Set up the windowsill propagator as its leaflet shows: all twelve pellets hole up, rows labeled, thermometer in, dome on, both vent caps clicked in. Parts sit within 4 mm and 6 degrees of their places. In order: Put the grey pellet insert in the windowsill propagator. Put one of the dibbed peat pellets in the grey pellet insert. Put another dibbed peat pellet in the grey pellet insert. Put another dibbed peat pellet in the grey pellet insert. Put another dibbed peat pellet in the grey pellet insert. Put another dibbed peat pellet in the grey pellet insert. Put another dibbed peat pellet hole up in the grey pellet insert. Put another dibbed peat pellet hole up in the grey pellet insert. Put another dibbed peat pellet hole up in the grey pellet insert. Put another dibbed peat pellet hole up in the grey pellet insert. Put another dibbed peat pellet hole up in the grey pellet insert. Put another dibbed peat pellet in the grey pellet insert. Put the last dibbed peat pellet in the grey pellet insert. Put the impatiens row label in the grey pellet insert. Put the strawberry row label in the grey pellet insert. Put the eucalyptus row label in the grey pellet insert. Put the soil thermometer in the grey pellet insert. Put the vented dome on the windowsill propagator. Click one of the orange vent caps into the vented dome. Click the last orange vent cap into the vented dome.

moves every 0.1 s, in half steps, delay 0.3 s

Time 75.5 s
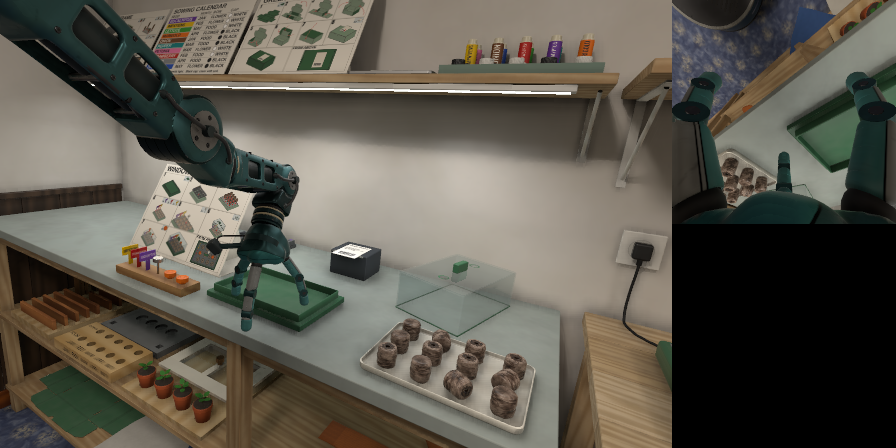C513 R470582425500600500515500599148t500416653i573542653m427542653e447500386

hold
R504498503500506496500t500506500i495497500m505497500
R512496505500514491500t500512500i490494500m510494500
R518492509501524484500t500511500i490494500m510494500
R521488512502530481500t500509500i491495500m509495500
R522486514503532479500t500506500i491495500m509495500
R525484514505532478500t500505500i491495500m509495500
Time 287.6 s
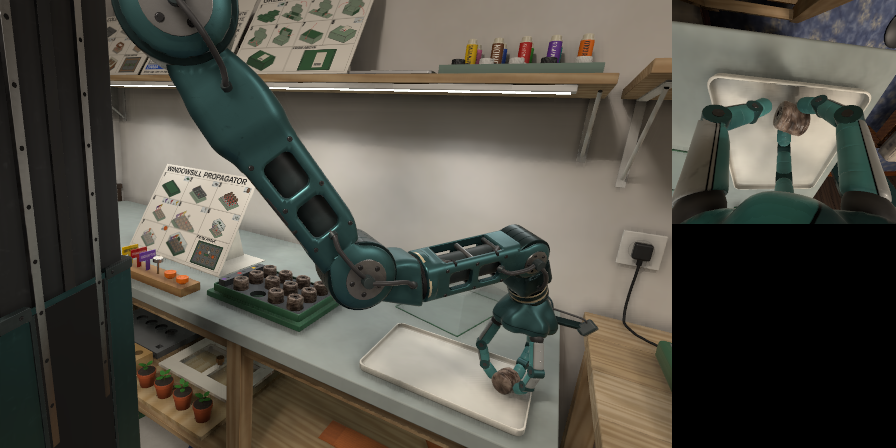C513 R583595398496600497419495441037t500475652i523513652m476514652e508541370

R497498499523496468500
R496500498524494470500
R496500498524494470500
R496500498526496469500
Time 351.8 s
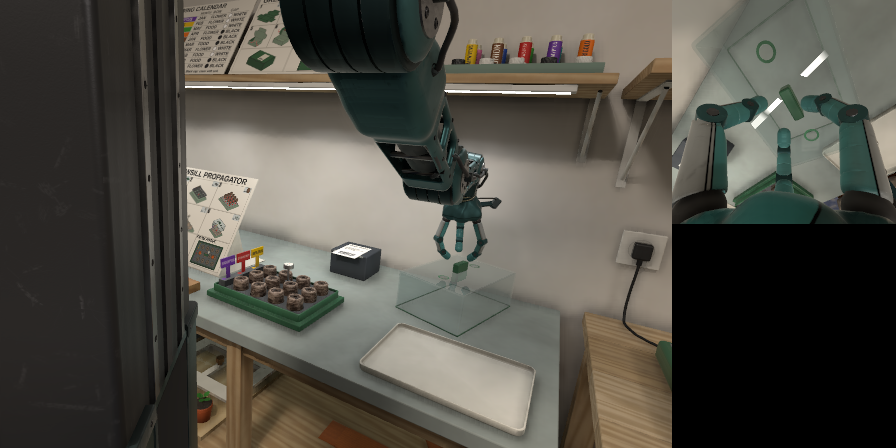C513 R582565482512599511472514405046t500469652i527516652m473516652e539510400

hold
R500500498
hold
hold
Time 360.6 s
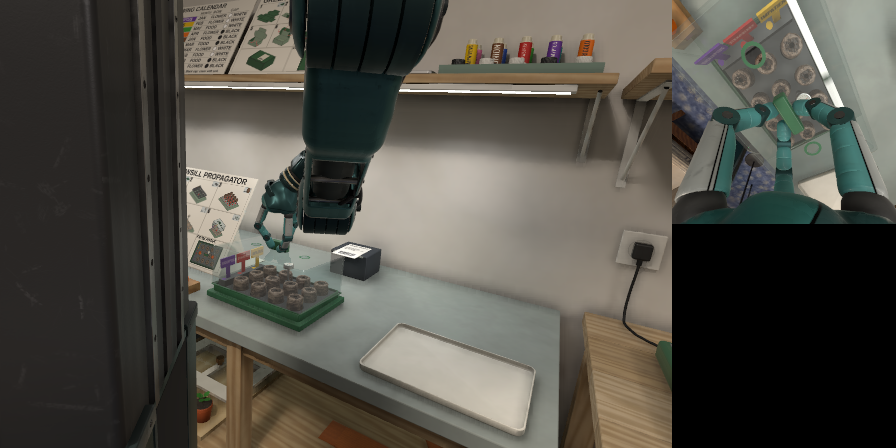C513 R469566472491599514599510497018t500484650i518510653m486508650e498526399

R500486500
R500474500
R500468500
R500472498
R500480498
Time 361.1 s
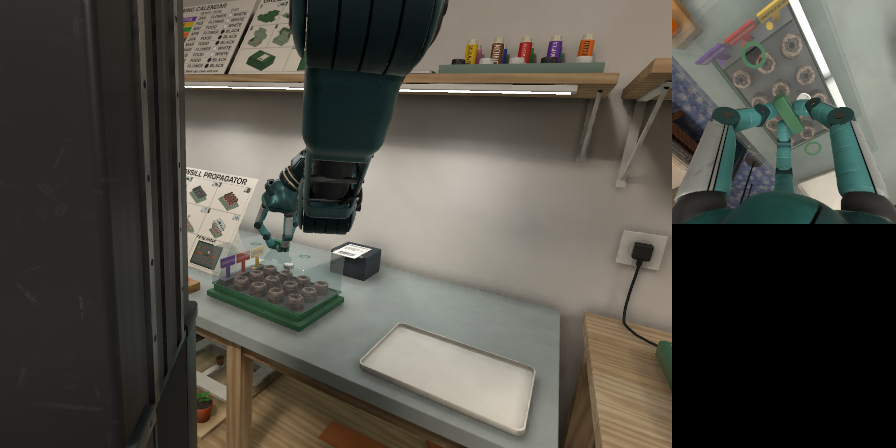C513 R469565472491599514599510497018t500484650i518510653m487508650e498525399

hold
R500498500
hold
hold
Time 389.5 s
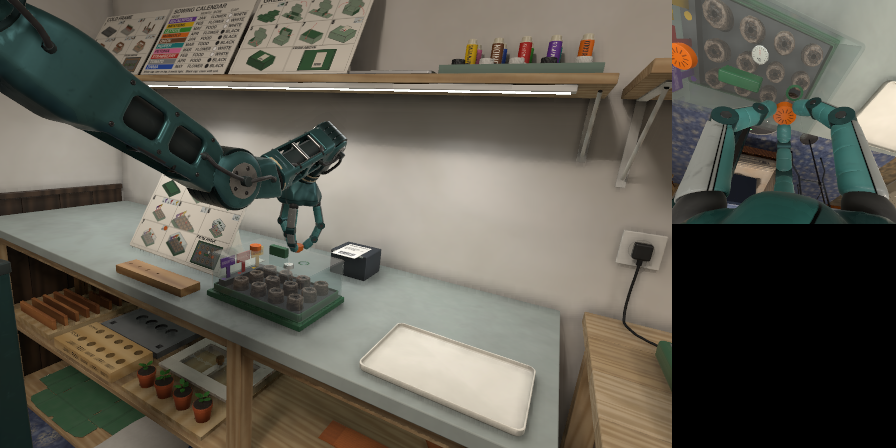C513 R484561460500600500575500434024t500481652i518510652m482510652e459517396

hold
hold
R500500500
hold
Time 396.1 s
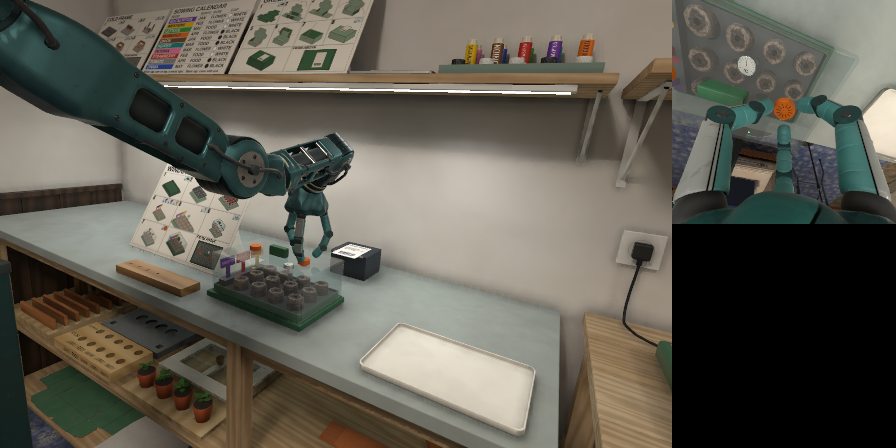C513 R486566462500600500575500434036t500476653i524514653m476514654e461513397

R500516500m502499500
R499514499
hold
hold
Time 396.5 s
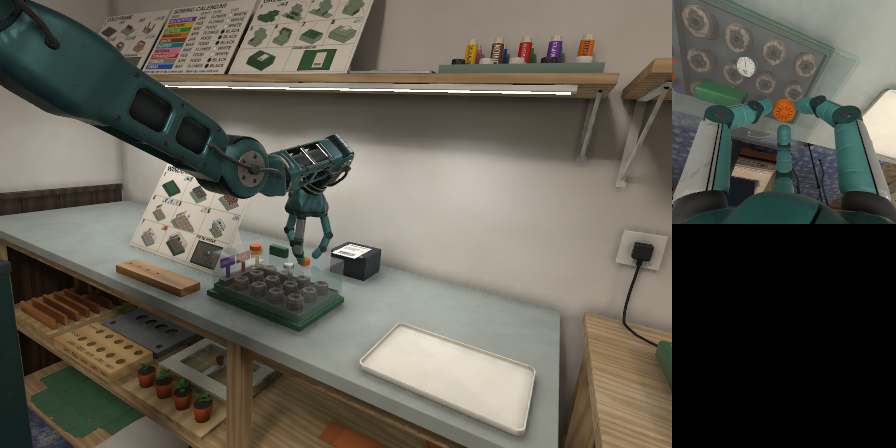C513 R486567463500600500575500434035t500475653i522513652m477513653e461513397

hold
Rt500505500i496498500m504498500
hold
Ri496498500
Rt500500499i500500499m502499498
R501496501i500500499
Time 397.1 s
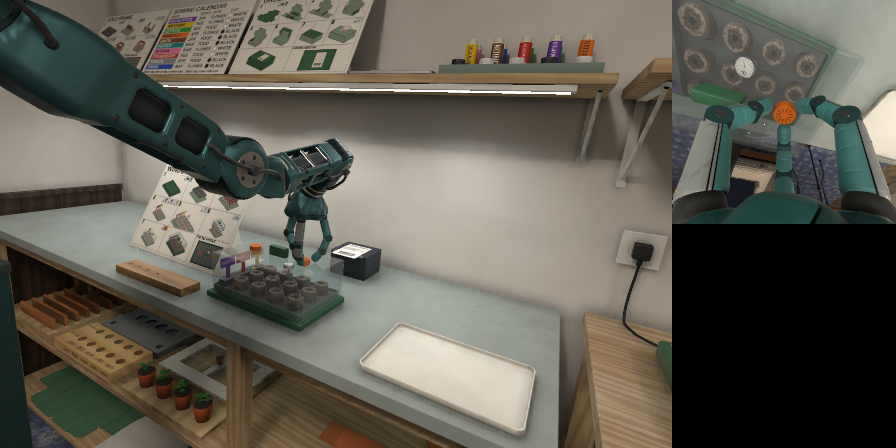C513 R486569463500600500575500434032t500476653i522512652m479512653e461513397

R501492501
R500490500m502499499
R500494500
hold
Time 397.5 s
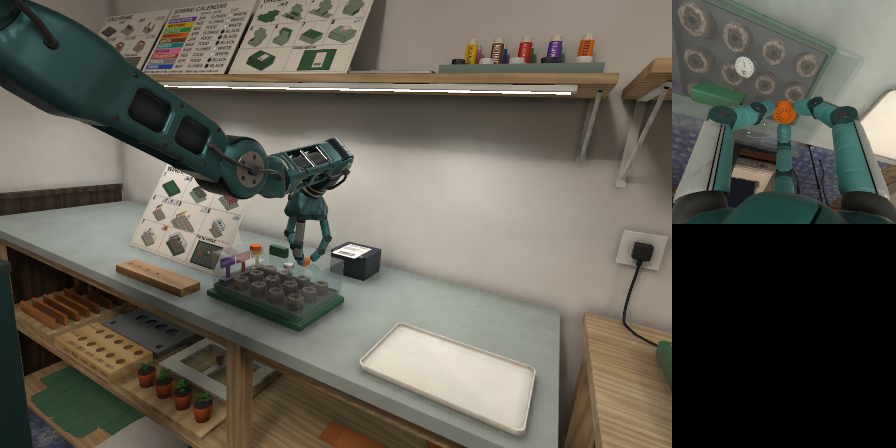C513 R486568462500600500575500434028t500479652i519511652m481511652e461513397

hold
Rt500499501i500500501m498501501
Rt500500501i499500500m500500501
Rt500501500
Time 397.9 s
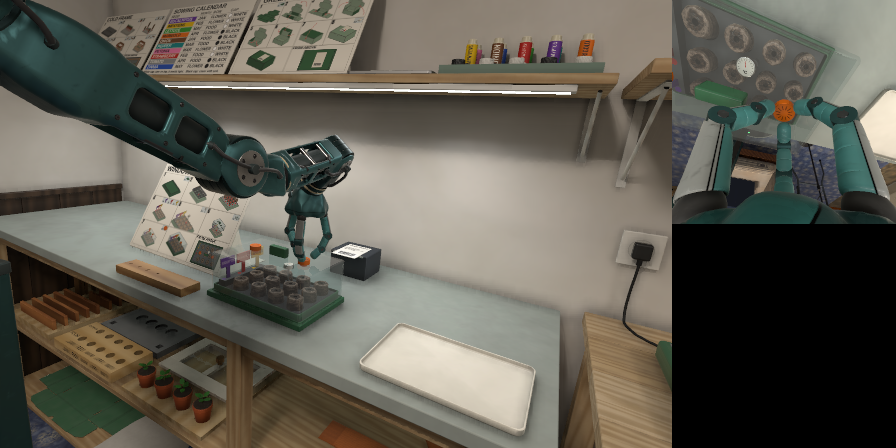C513 R486567463500600500575500434027t500478652i519511652m482511652e461513397

Rt500502500i499499500
hold
R499502499
R499508499t500501500i499499500m502499500
R499510499
Rt500498500i501501500m499501500
Rt500495500i503502500m496502500
Rt500495500i504502500m495503500
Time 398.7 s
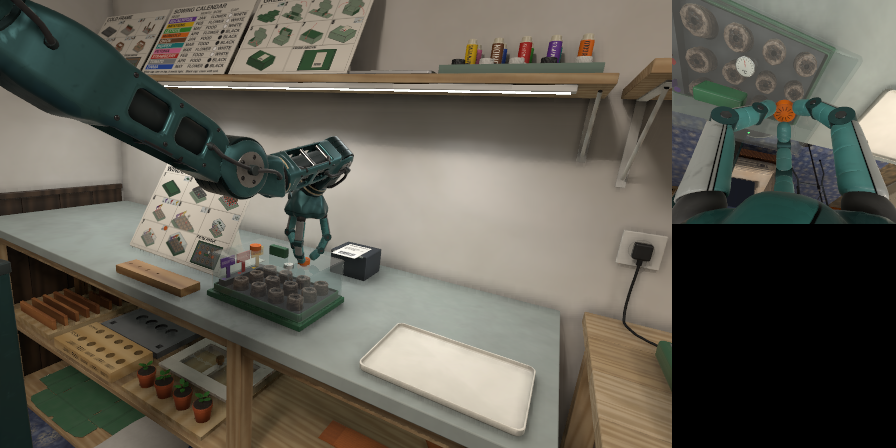C513 R486568462500600500575500434024t500480652i518510652m483510652e461513397

Rm495503501
hold
R500490497t500497500i503501500m497501500
R500474497
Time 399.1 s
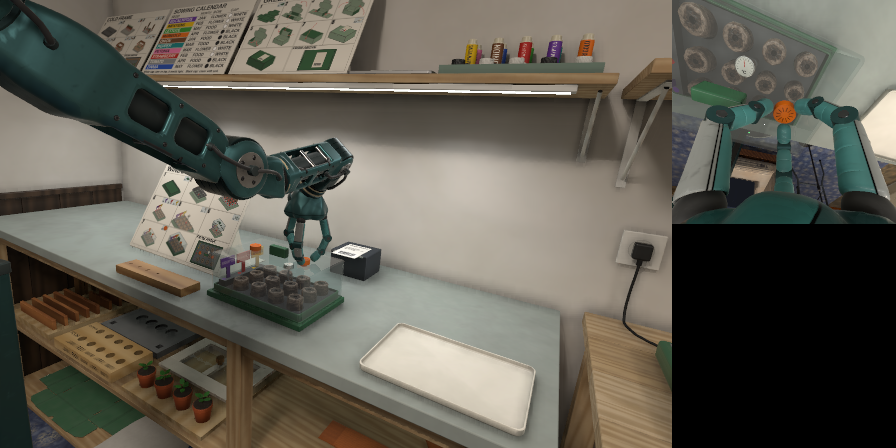C513 R486569462500600500575500434032t500476652i521512652m479512652e461513397

R500454500t500495500i505503500m496502500
R500438500t500491500i509505500m492505500
R500424500t500486500i512507500m488507500
R500412500t500483500i515509500m485509500
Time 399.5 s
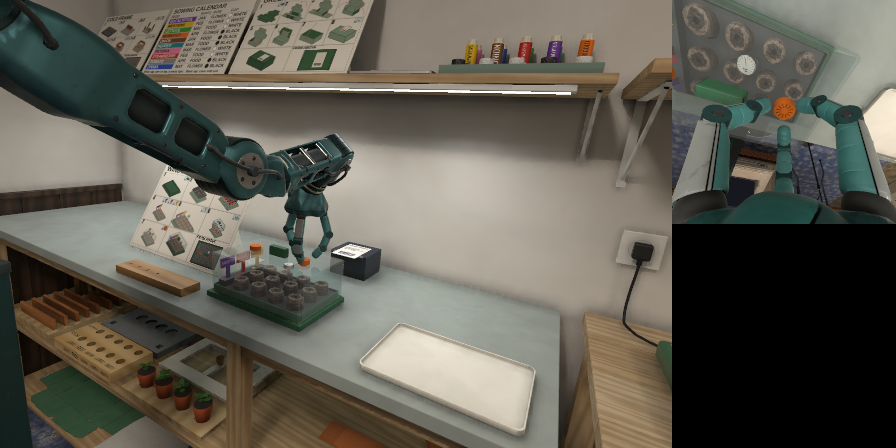C513 R486565462500600500575500434038t500473652i523513652m476514652e461513397

R500404500t500485500i513508500m486508500
R499406499
R499418499
R500436500
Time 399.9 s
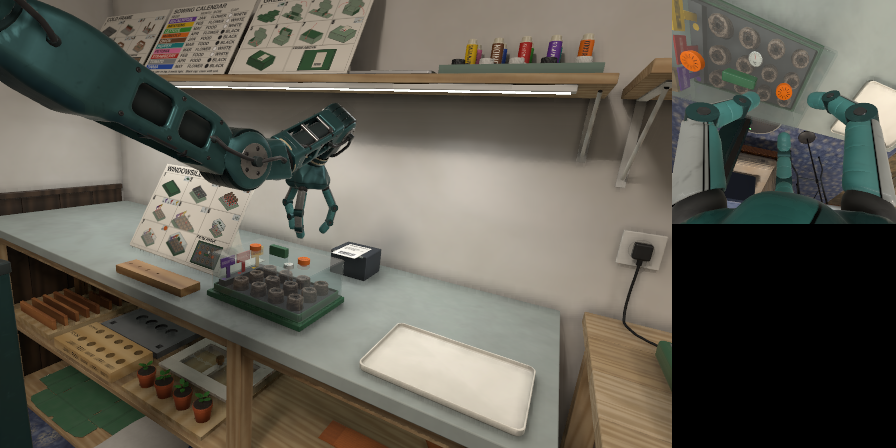C513 R486549462501600501575500434069t500456653i537521652m463521653e462510398

R500460500
hold
R500496500
hold
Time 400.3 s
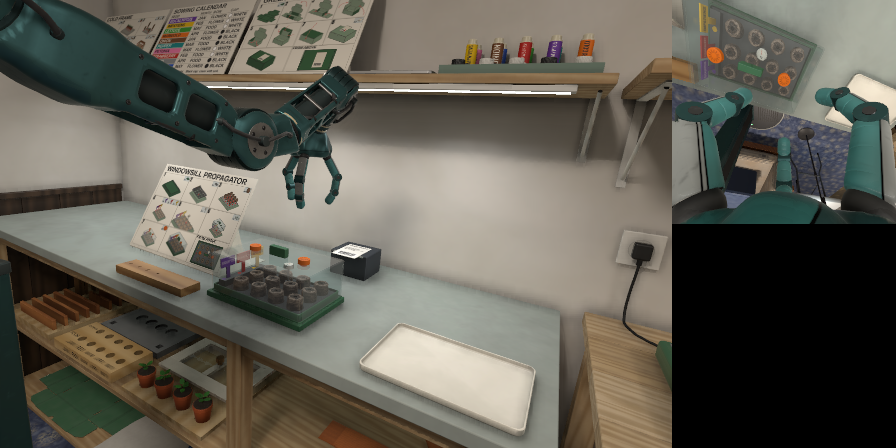C513 R486533462500600501575500434083t500450653i543525652m457525653e464503401

hold
hold
hold
hold
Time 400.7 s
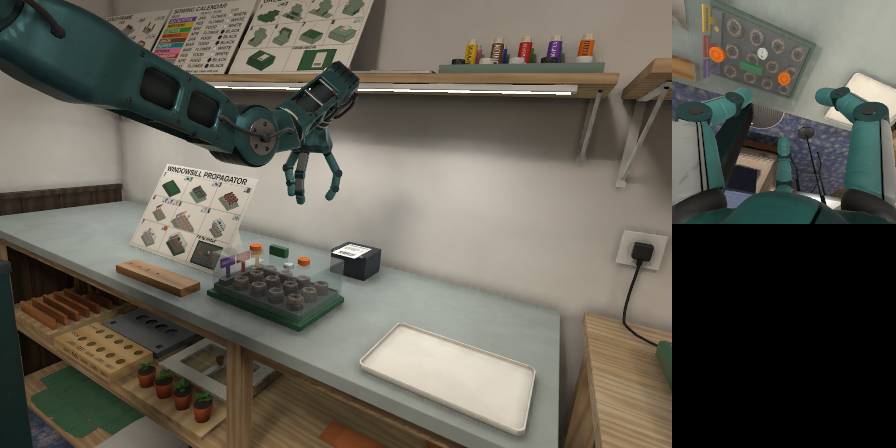C513 R486532462500600500575500434084t500450653i543525652m456525653e464501401

hold
hold
hold
hold
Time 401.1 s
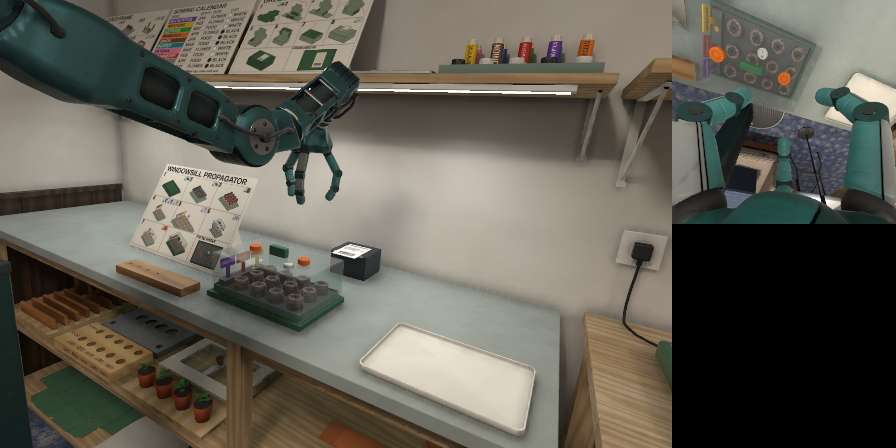C513 R486532462500600500575500434084t500450653i543525652m456525653e464501401

hold
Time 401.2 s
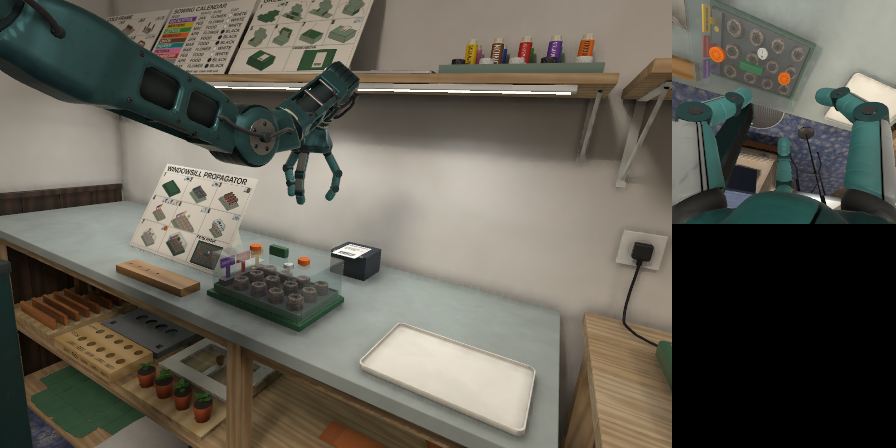C513 R486532462500600500575500434084t500450653i543525652m456525653e464501401

hold
hold
R500500500
done
